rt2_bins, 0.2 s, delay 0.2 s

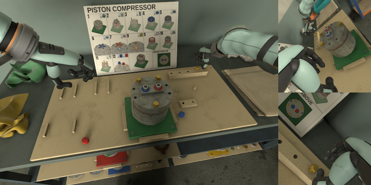R 684 -293 70, 0 0 -100, 99 14 0, 12, tips 14 22 91, 14 57 92, 5 37 62. L 426 144 223, 0 0 -100, -44 90 0, 15, tips 14 -20 91, 14 -58 91, 5 -37 62. Base. Head -1 37. Camera 207 -2 460, 63 -1 -78, -2 -100 0

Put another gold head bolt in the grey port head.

0 128 128 128 128 128 128 215 128 128 128 128 128 128 128 128 128 128 128 128 128 128 128 208 128 128 128 128 128 128 128 128 128 128 128 128 128 128
